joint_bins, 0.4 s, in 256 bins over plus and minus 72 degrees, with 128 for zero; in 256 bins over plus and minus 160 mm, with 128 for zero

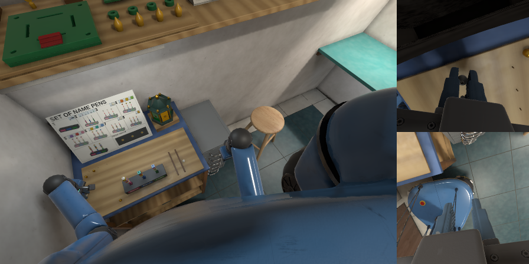R joints 9 -21 134 1 -108 -9, 312 -249 198, 10 0 -100, 0 -100 0, 28. L joints 32 9 77 -3 -81 33, 429 452 46, 4 9 -100, 91 -41 0, 15. Torso joints 768. Base. Camera 93 -23 927, 47 -18 -87, -35 -94 0

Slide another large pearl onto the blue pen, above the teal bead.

128 128 128 128 128 128 75 112 117 162 127 105 142 33 128 128 128 128
